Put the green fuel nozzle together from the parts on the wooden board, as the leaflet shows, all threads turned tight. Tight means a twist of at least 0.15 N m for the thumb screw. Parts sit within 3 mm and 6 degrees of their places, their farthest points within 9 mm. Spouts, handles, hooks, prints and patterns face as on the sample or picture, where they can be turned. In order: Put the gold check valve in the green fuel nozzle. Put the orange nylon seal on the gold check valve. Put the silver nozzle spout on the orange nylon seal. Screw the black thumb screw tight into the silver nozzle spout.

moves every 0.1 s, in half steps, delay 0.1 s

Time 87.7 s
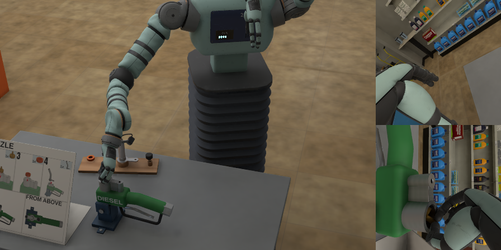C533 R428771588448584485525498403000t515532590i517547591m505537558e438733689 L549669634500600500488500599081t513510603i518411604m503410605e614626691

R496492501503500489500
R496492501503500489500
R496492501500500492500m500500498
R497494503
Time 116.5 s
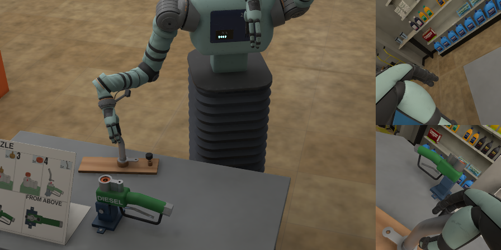C533 R434780663525596491495492400040t513513605i520566606m505566605e457757751 L549669634500600500488500599081t513510603i518411604m503410605e614626691

Rt500504500i500494500m500495500
Rt500504500i500494500m501494500
Rt500504500i500494500m501494500
Rt500504500i500494500m500495500
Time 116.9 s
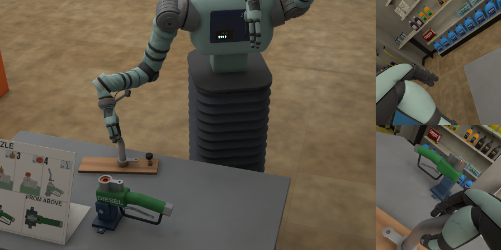C533 R434780663525596491495492400028t513518605i520558606m505559606e457757751 L549669634500600500488500599081t513510603i518411604m503410605e614626691

Rt500505500i500494500m500494500
Rt500505500i500498500m500494500
Rt500505500m500494500
Rt500504499i499496499m500498499
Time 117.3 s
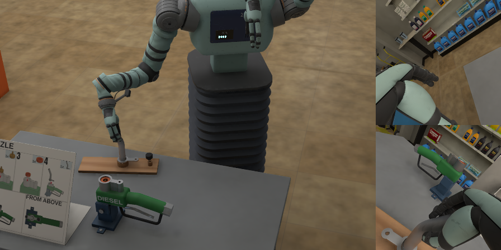C533 R434780663525596491495492400020t513522605i520553606m506554606e457757751 L549669634500600500488500599081t513510603i518411604m503410605e614626691

Rt501510497i499492498m499496497
Rt501516495i498490497m499493496
Rt501516495
Rt501517495i498490497m500492497
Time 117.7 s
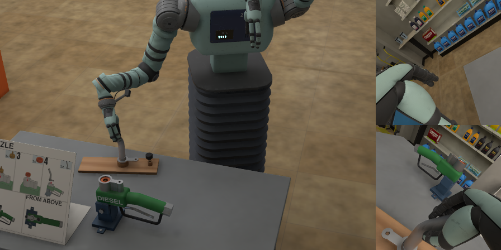C533 R434780663525596491495492400017t513523604i520552606m505553605e457757751 L549669634500600500488500599081t513510603i518411604m503410605e614626691

Rt500511497i499493498m500494498
hold
hold
R501484501
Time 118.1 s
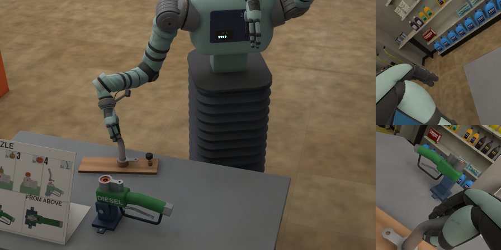C533 R434780663525596491495492400017t513523604i520552606m505553605e457757751 L549669634500600500488500599081t513510603i518411604m503410605e614626691

R500470500
R502454496
R501442486500502500500e467490484
R499438457500504500500t501514496m500493497e460492458
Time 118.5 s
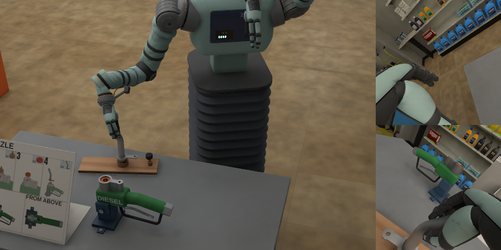C533 R434773661525596491494492400017t512523604i520551606m505553605e452755750 L549669634500600500488500599081t513510603i518411604m503410605e614626691

R498440429500506500500t502515496i499492498m500492497e454490431
R497444416500508500500t502517495i499491497e457488417
R497448411500508500500e466486412
R497448411499510501500i498492497e472484409
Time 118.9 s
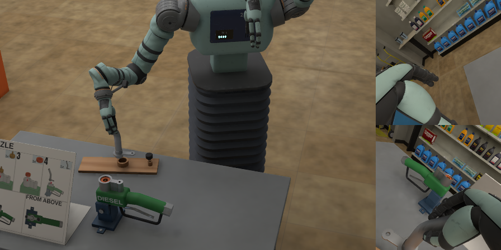C533 R433761646525596491489493401016t513523604i521550606m505553605e443753732 L549669634500600500488500599081t513510603i518411604m503410605e614626691

R497446413499512501500e478480410
R499448415499512501500e483474410
R500448414499510501500e489470410
R499448412499510501500e493466409
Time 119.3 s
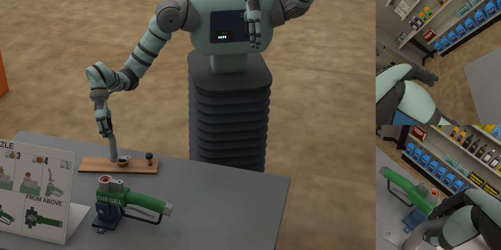C533 R432751626524596489482493402016t513523604i520550605m505553605e439747712 L549669634500600500488500599081t513510603i518411604m503410605e614626691

R497448413497510500500e499462409
R499448412497510500500e504458412
R499450412499510501500e509452414
R499454415499508501500e511450417
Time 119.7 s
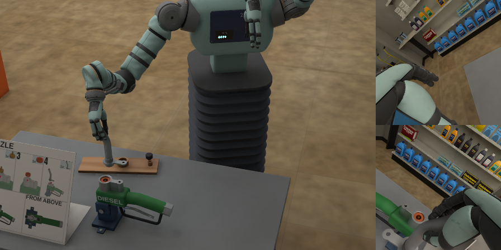C533 R431740606523596487474493404016t513523604i520550605m505553605e439737693 L549669634500600500488500599081t513510603i518411604m503410605e614626691

R498464421499506501500
R500488443499504501500
R502508469
R502510487
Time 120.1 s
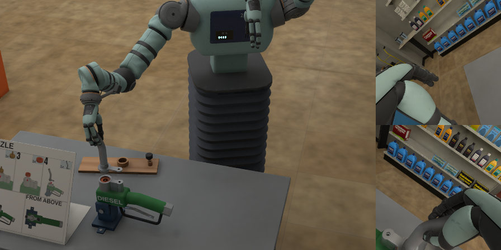C533 R431736591522596486471493405016t513523604i520550605m505553605e441730682 L549669634500600500488500599081t513510603i518411604m503410605e614626691

hold
hold
hold
R504504504
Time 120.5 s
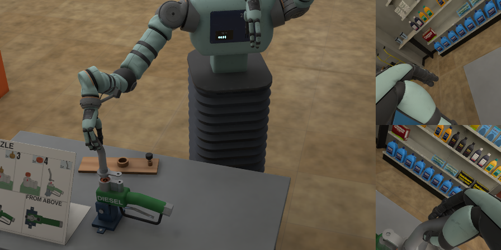C533 R430737589522596486471493405016t513523604i520550605m505553605e442730682 L549669634500600500488500599081t513510603i518411604m503410605e614626692

R504512504499500499500
R503512503
R503510503
R503508503
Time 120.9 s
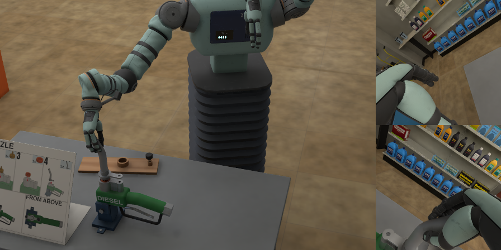C533 R431740590523596485471492405016t513523604i520550605m505553605e442732683 L549669634500600500488500599081t513510603i518411604m503410605e614626691

R503506503
hold
hold
hold
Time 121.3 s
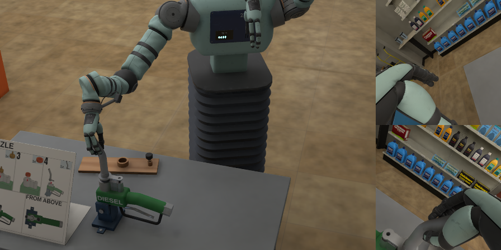C533 R431742590523596485471492405016t513523604i520550605m505553605e442732683 L549669634500600500488500599081t513510603i518411604m503410605e614626691

R501504501
R501510501
R501514501
R500518500
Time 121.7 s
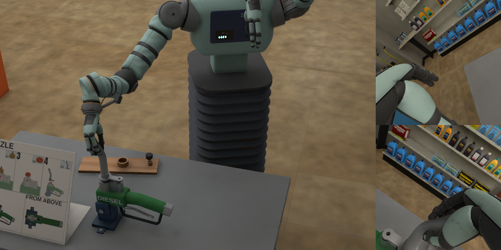C533 R431743590523596485470492405016t513523604i520551605m505553605e442733684 L549669634500600500488500599081t513510603i518411604m503410605e614626691

R501522499500500500500
R501524499
R501522499
R501528499
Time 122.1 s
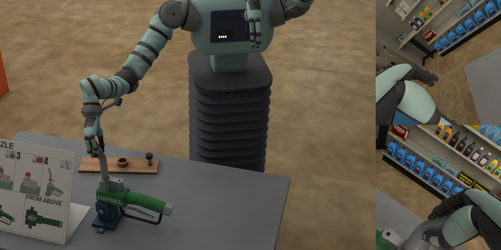C533 R431744590523596484470491405016t513523604i520550605m505553605e443733684 L549669635500600500488500599081t513510603i518411604m503410605e614626691

hold
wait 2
Rt500509498i499496499m500496499
R501524499t499500500i500500501m500500501
R500518500t500499500i500501500m500501500
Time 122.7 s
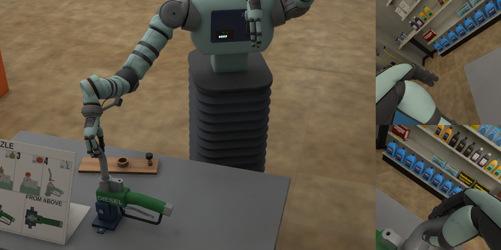C533 R431745589522596484471491405018t514522605i521551606m505553606e443733684 L549669635500600500488500599081t513510603i518411604m503410605e614626691

R501512501t500499500i500501500m500502500
R503504503t500499500i500502499m500502499
R503496503t500498500i500503500m500503500
R503484503t499492500i500512500m500509500
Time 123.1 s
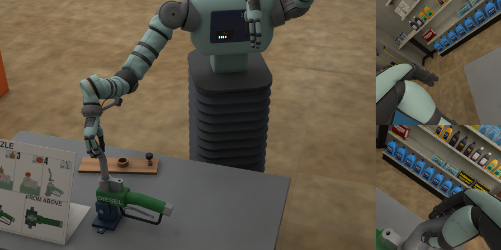C533 R431744589522596485471492405022t514520605i521554606m505555605e442733684 L549669634500600500488500599081t513510603i518411604m503410605e614626691

R504468504500500500500t499487500i499516500m500514500
R509446513505500509500i499514500m500513500
R514430525512498519500t500494500
R518428532517498525500
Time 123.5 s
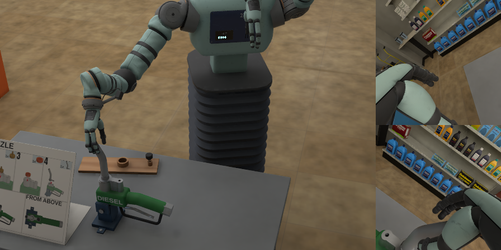C533 R432735592516598489471494404049t513508605i520570606m505570605e441730682 L549669634500600500488500599081t513510603i518411604m503410605e614626692

R520436534517498525500
R517450531513498520500e504482483
R511462525509500513500
R508476515505500506500
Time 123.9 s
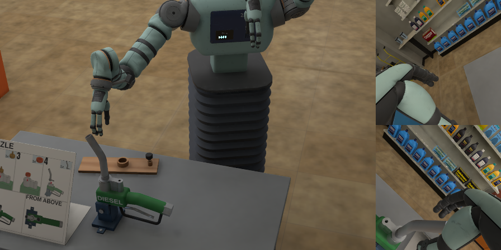C533 R434724598501600499473499404050t513508605i520570606m505570605e441726679 L549669634500600500488500599081t513510603i518411604m503410605e614626691

hold
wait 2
Ri500501500m500499500
Rt500496500i499506500m499490496
Rt500489500i496512500m499475483
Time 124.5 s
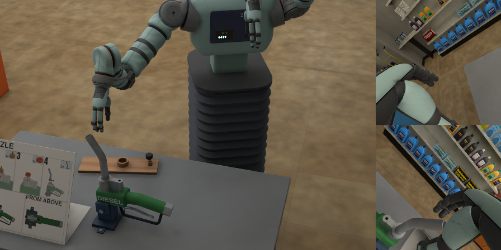C533 R435723599500600500473500404050t513508605i520571606m505570605e441725679 L549669634500600500488500599081t513510603i518411604m503410605e614626691

Rt500484499i495516499m499470468
Rt500485498i494512498m500478466
Rm501490477
Rt500496499
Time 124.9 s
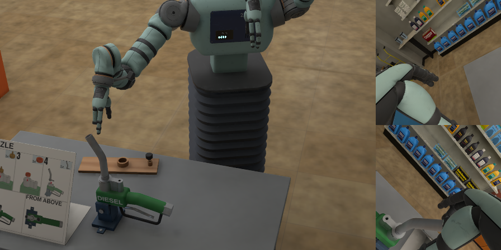C533 R435723599500600500473500404057t513493604i515587605m504539576e441725679 L549669634500600500488500599081t513510603i518411604m503410605e614626691

Rm501499494
Rm500500496
R507502507t500510501i500495501
R518512516t500512501i500489501
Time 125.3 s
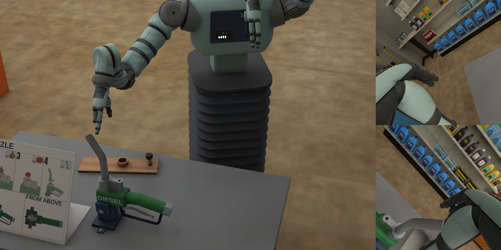C533 R435723599500600500473500404061t513489603i513589604m505537564e441725679 L549669634500600500488500599081t513510603i518411604m503410605e614626691

R528526531t500512501i500489501
R537542544500502500500t500512500i500488500
R542554556t500512500i500488500
R542560564500502500500t500504500i500497500
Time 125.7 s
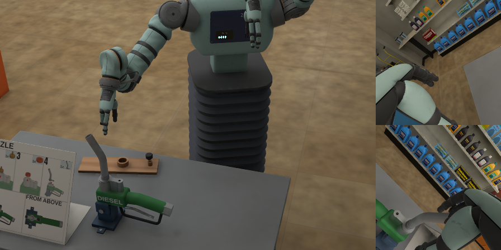C533 R441731606500600499472499404038t513505605i513574605m505537563e442735687 L549669634500600500488500599081t513510603i518411604m503410605e614626691

R538562568500504500500t500506500i500495500m500500499
R536562570t500501500i500498500
R532562571503504500500t500503500i500495500
R529564574503504500500t500499500i500499500
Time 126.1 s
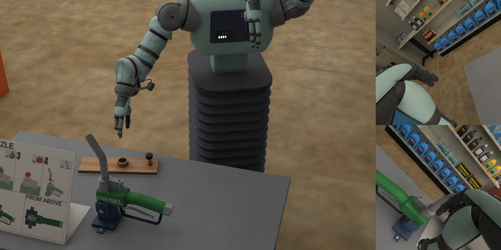C533 R449746621500600499470499405029t513511605i513568605m505537562e444747703 L549669634500600500488500599081t513510603i518411604m503410605e614626691

R526564574501504499500t500506499i500493499
R525564572t500501500i500498500m500500501
R525564575500504500500t500503500i500496500
R522562575i500501500
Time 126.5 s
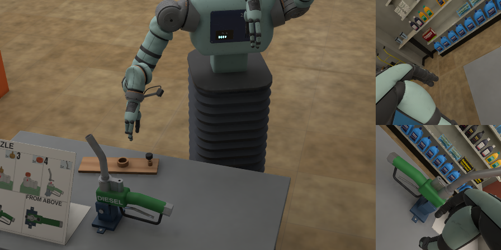C533 R454759634500600500467500405024t513514604i513563605m505537562e446753718 L549669634500600500488500599081t513510603i518411604m503410605e614626691

R522562575501504499500t500501500i500501500
R522564575
R522564575501502501500
R520564573501502501500
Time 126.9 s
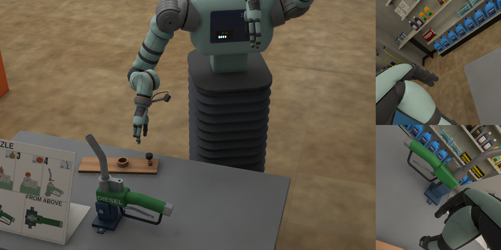C533 R459775653500600500465500407023t513514604i513564605m505537563e450755745 L549669634500600500488500599081t513510603i518411604m503410605e614626691

R519566569500504500500
R515566562
R509560543
R503548519
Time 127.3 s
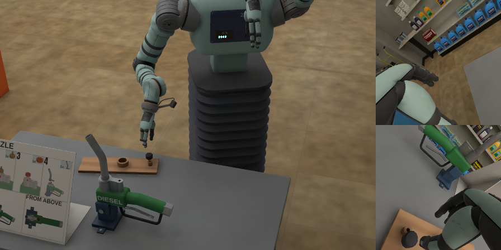C533 R462790667499600500463499407023t513514604i513564605m505537563e453752761 L549669634500600500488500599081t513510603i518411604m503410605e614626691

R500530503
hold
hold
R501496501
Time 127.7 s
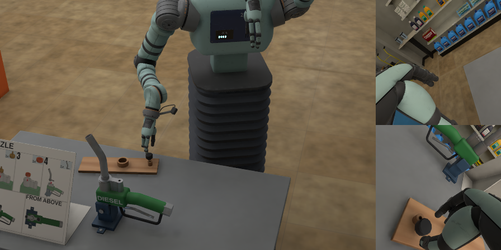C533 R462796667500600500463500407023t513514604i513564605m505537563e453752762 L549669634500600500488500599081t513510603i518411604m503410605e614626691

hold
R500502500
R499510496
R499520493
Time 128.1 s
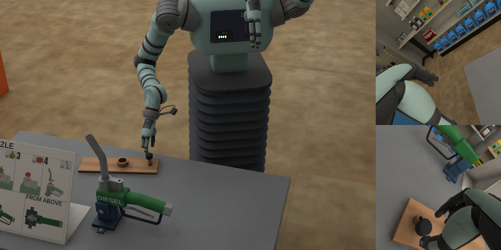C533 R462797667500600500463500407023t513514604i513564605m505537563e453752761 L549669634500600500488500599081t513510603i518411604m503410605e614626691

R499526493
R499524496
R500516500
R501510501
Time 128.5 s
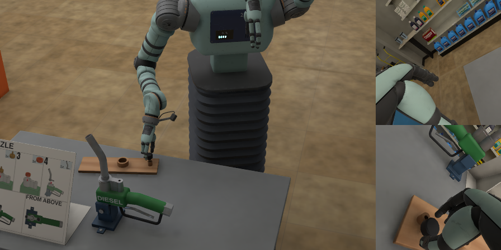C533 R461803666500600500463500407023t513514604i513564605m505537563e454753760 L549669634500600500488500599081t513510603i518411604m503410605e614626691

hold
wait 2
Rt500505500i500495500
hold
hold
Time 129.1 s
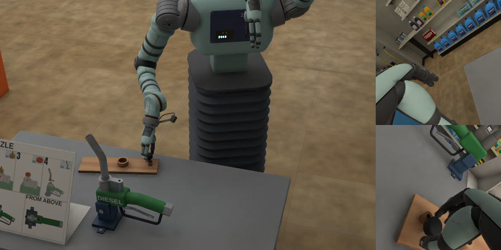C533 R461804665500600500463500407020t513516604i513562605m505537563e454753760 L549669634500600500488500599081t513510603i518411604m503410605e614626691

Rt500504500i500495500
Rt500504500
Rt500504500i500495500
Rt500501500i500498500
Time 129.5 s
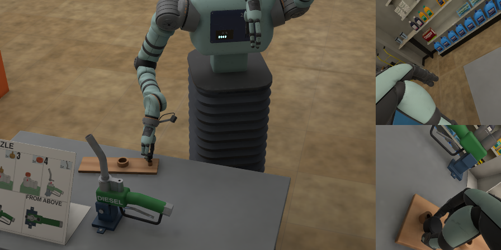C533 R461804665500600500463500407014t513520605i513558606m505537563e454753760 L549669634500600500488500599081t513510603i518411604m503410605e614626691

Rt500505499i500494499m500500498
Rt500508498i501492498m500500497
hold
Rt500509498i501491498m500500497
hold
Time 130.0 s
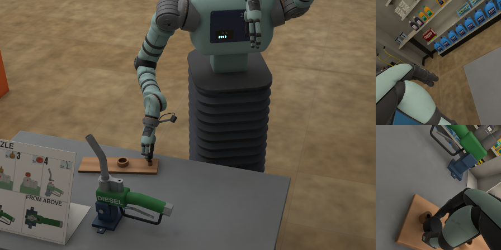C533 R461804665500600500463500407013t513521604i513557605m505537560e454753760 L549669634500600500488500599081t513510603i518411604m503410605e614626691

Rt501509498m500500497
hold
hold
R500484503m500500497
R501470501e492496500
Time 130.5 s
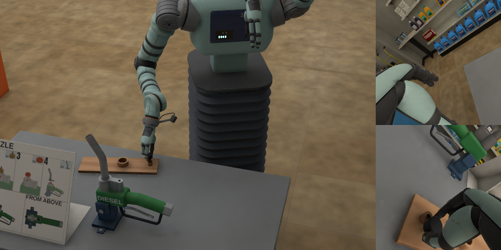C533 R461803666500600500463500407013t513521604i513557605m505537557e454753760 L549669634500600500488500599081t513510603i518411604m503410605e614626691

R502458496
R499450487m500501498
R498446462
R496446433
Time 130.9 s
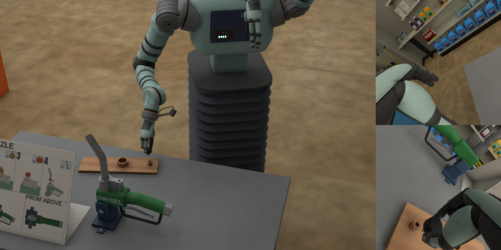C533 R461793661500600500463500407013t513521604i513557605m505538553e452754755 L549669634500600500488500599081t513510603i518411604m503410605e614626691

R496446418
R495448413e494514401
R495448413500498500500
R494446416
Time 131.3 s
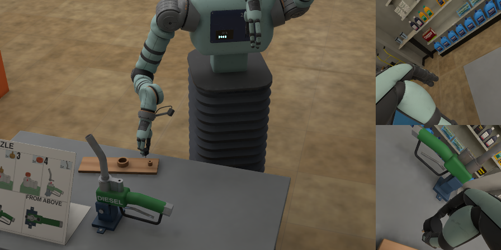C533 R460782642500600500463500407013t513521604i513557605m505538553e452757734 L549669634500600500488500599081t513510603i518411604m503410605e614626691

R494446416
R494448416
R493448415499498501500
R492446413
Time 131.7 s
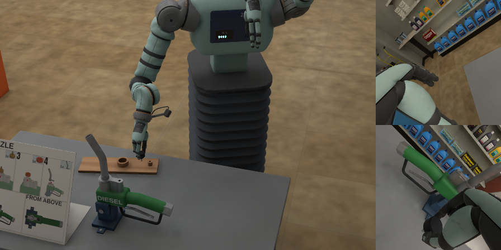C533 R458771623500600500464500407013t513521604i513557605m505538553e453755712 L549669634500600500488500599081t513510603i518411604m503410605e614626691

R489446416
R486448419
R480448418499498501500
R476448419
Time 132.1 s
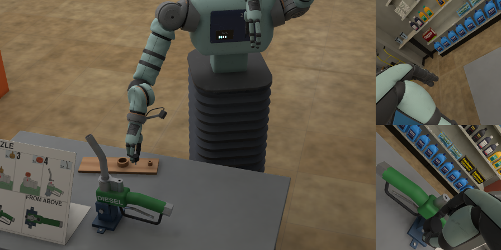C533 R454761604500600501465501406013t513521604i513557605m505538553e453747693 L549669634500600500488500599081t513510603i518411604m503410605e614626691

R466456426
R458468436
R466490453
R480508472
